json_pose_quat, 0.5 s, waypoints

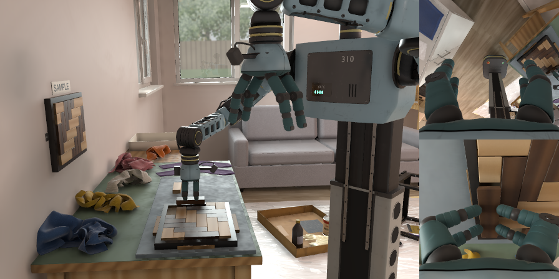R 363 -375 50, 1 0 -100, 64 77 0, 20, tips 19 -18 109, 19 18 109, -19 18 109, -19 -18 109. L 560 108 396, 0 0 -100, 0 -100 0, 112, tips 19 66 131, 19 -66 131, -19 -66 131, -19 66 131. Camera 1074 537 491, -65 -74 -20, -75 66 -2
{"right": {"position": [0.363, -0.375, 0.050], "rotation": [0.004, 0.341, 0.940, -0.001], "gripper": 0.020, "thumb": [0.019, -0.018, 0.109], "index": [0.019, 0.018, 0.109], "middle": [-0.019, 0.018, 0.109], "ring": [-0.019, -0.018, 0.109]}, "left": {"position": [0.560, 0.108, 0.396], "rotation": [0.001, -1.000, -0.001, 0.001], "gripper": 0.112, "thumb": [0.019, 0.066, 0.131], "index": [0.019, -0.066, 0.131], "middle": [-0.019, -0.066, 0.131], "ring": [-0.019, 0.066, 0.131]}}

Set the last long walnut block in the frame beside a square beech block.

{"right": {"position": [0.363, -0.375, 0.041], "rotation": [0.000, 0.337, 0.942, 0.002], "gripper": 0.005, "thumb": [0.019, -0.011, 0.105], "index": [0.019, 0.007, 0.101], "middle": [-0.019, 0.007, 0.101], "ring": [-0.019, -0.007, 0.102]}, "left": {"rotation": [0.000, -1.000, -0.001, 0.001]}}
